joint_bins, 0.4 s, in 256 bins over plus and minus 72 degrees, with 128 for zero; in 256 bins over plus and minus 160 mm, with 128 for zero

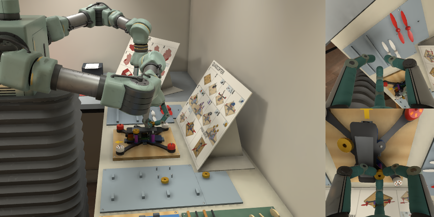R joints 75 8 -82 91 -145 118 161, 470 33 54, 0 0 -100, 49 87 0, 17, tips 0 -17 131, 14 8 131, -15 8 131. L joints 104 57 -108 113 -116 97 22, 448 304 130, 0 0 -100, 100 -5 0, 25, tips 0 21 147, 18 -10 147, -18 -10 146. Torso joints 366. Base. Camera 364 -1097 572, 12 92 -37, 99 -12 2

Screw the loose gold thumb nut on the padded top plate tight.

128 128 128 128 128 128 128 36 128 121 132 139 134 135 118 136 135 128 128 128 128 128 128 128 46 128 128 128 128 128 128 128 128 128 128 128 128 128
